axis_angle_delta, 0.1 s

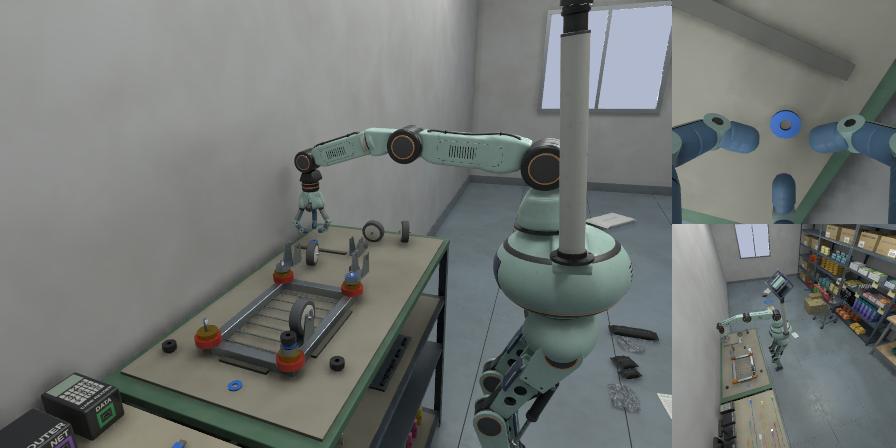R 696 -43 48, -1 0 -100, 99 -16 -1, 39, tips 0 -28 132, 24 14 133, -24 14 133. Base. Camera 18 1272 607, 39 -86 -34, -92 -40 -4

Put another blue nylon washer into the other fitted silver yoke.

position: 0.0 0.0 -0.3; rotation: 0.42 -0.56 0.71 0.1; gripper: 4.0; thumb: 0.0 0.0 0.1; index: 0.0 0.0 0.0; middle: 0.0 0.0 0.0
base: 0.0 0.0 0.0
